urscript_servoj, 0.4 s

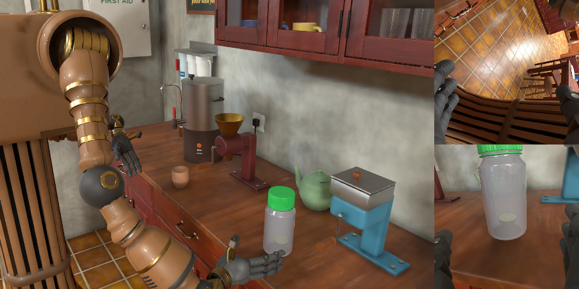R joints -18 40 46 -1 68 128, 390 -577 68, 96 26 0, 26 -96 0, 126, tips 0 -75 145, 23 74 147, 0 74 147, -23 74 147. L joints -24 9 115 -112 96 -124, 260 75 119, -15 -85 -50, -59 -33 74, 119, tips 0 69 145, 23 -67 146, 0 -67 147, -23 -67 146. Torso joints 925. Camera -176 -1209 704, 52 77 -36, 83 -56 1
servoj([-0.3158, 0.7051, 0.7966, -0.0090, 1.1807, 2.2410]) # right
rq_move(0) # right
set_thumb([0.000, -0.075, 0.145]) # right
set_index([0.023, 0.074, 0.147]) # right
set_middle([0.000, 0.074, 0.147]) # right
set_ring([-0.023, 0.074, 0.147]) # right
servoj([-0.4235, 0.1538, 2.0152, -1.9555, 1.6714, -2.1632]) # left
rq_move(15) # left
set_thumb([0.000, 0.069, 0.145]) # left
set_index([0.023, -0.067, 0.146]) # left
set_middle([0.000, -0.067, 0.147]) # left
set_ring([-0.023, -0.067, 0.146]) # left
set_torso([0.925])

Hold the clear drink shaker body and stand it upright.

servoj([-0.3198, 0.7059, 0.7996, -0.0058, 1.1815, 2.2393]) # right
set_thumb([0.000, -0.076, 0.145]) # right
servoj([-0.4281, 0.1550, 2.0190, -1.9549, 1.6693, -2.1641]) # left
set_index([0.023, -0.067, 0.147]) # left
